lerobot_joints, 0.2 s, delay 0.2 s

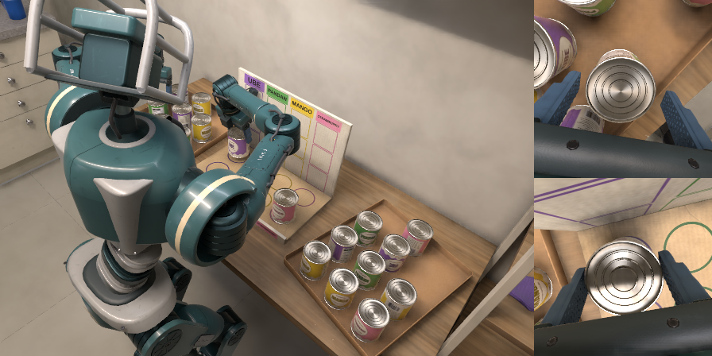R joints 88 -15 -98 62 -105 80 -101, 495 150 109, 29 -2 -96, 0 -100 2, 73. L joints 80 71 -86 70 -88 92 28, 439 525 96, -14 -6 -99, -48 88 1, 87. Torso joints 380. Base. Camera -258 -561 914, 57 44 -70, 66 -75 7
{"right_j1.pos": 88.5, "right_j2.pos": -14.7, "right_j3.pos": -97.6, "right_j4.pos": 61.6, "right_j5.pos": -104.5, "right_j6.pos": 80.2, "right_j7.pos": -101.3, "right_grip.pos": 67, "left_j1.pos": 80.2, "left_j2.pos": 70.8, "left_j3.pos": -86.2, "left_j4.pos": 70.2, "left_j5.pos": -87.6, "left_j6.pos": 91.7, "left_j7.pos": 27.8, "left_grip.pos": 79, "t1.pos": 379.8, "forward.pos": 0.0, "left.pos": 0.0, "turn_left.pos": 0.0}

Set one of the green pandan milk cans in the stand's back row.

{"right_j1.pos": 86.2, "right_j2.pos": -15.4, "right_j3.pos": -99.3, "right_j4.pos": 60.0, "right_j5.pos": -105.5, "right_j6.pos": 78.3, "right_j7.pos": -101.4, "right_grip.pos": 58, "left_j1.pos": 77.6, "left_j2.pos": 70.3, "left_j3.pos": -86.6, "left_j4.pos": 69.1, "left_j5.pos": -87.1, "left_j6.pos": 88.5, "left_j7.pos": 26.9, "left_grip.pos": 43, "t1.pos": 379.8, "forward.pos": -0.2, "left.pos": -0.2, "turn_left.pos": 0.0}
